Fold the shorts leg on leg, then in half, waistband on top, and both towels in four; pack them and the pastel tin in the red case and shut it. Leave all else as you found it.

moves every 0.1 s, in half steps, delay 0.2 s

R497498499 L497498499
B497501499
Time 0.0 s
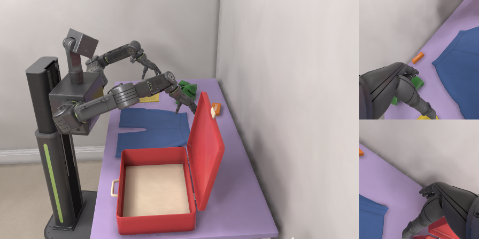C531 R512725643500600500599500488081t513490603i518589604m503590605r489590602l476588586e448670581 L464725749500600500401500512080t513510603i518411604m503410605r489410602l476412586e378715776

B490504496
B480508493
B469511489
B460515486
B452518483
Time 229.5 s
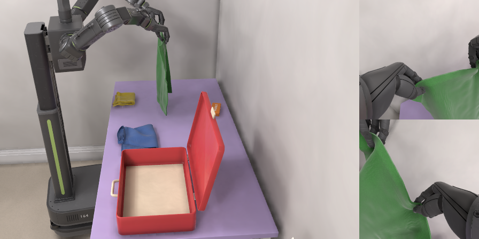C531 R485660720524597509591474533000t512536605i519544606m502542607r489538602l477540592e429608638 L478652763527591468404524488000t512466604i518453606m503455606r490462603l477460592e387607825

R475494497501500502500 L482500498510504503500t503477489i498516493m501508496
R471492497499502503500 L477500501512506502500t505470484i498520491m501510495
R464490497500502504500 L472502500514508503500t506470483
R460490497498504505500 L468504500516510502500
R456488498 L466504501519510503500
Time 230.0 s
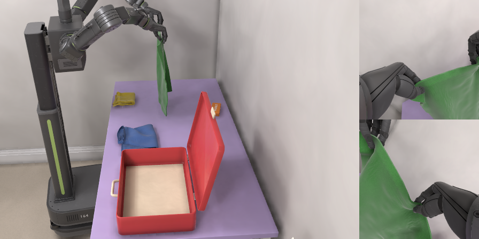C531 R481659720523597509591475532000t512536605i519544606m502542607r489538602l477539592e427607637 L474652763525593473403523492000t512464604i517453606m503455605r490462603l477460592e386606825

R454488497498504505500e483482500 L465504499521510505500i498520490
R452488498e481482501 L463504499521510505500e492498501
R451488496498504505500 L462504498521512505500e493502505
R452488498498504505500 L463504499521512505500e493502505
R454488499 L465504499519510505500
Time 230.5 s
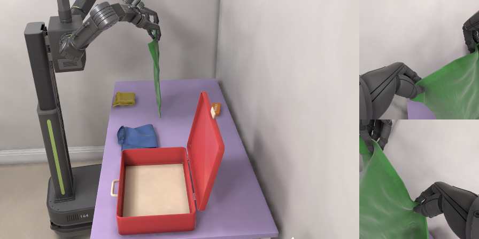C531 R472657719521598507593478530000t512535605i519544606m502542607r489538602l477539592e424604636 L468653764521597484402521502000t512463604i518453606m503456605r490462603l477460592e383605825

R458490497498502505500 L468504500519510503500
R462492498500502504500 L471502498516508502500
R469492497500502504500 L476502499514506503500
R475492497499502503500 L480502499510506503500
hold
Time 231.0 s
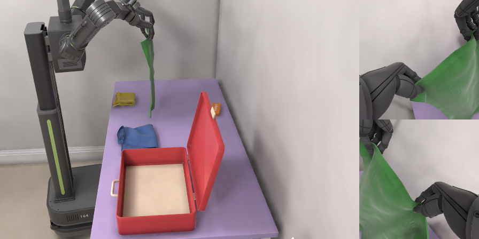C531 R464655719518598506594481529000t512535605i519544606m502542607r489538602l477539592e421602636 L462654764518598495402518511000t512463603i518453606m503456605r490462603l477460592e381604825

L491500499503502501500
L496498500
R496500500
hold
hold
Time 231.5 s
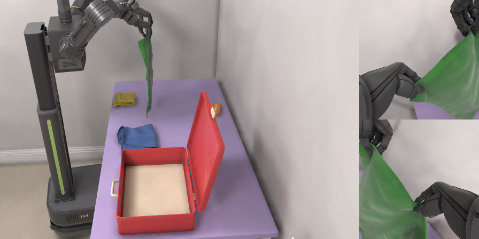C531 R462654719517598505594482528000t512535605i519544606m502542607r489538602l477540592e420601636 L460655764517599497402517513000t512463603i518453606m503456605r490462603l477460592e381604825

R497498499
hold
hold
hold
hold
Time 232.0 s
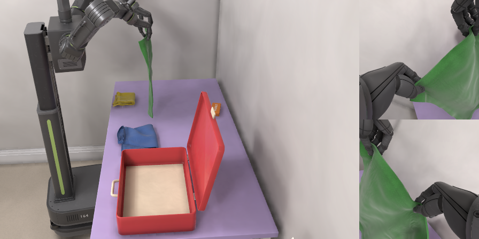C531 R462654719517598505594482528000t512535605i519544606m502542607r489538602l477540592e420601635 L460654764517599497402517513000t512463603i518453606m503456605r490462603l477460592e381604825

hold
hold
hold
hold
hold
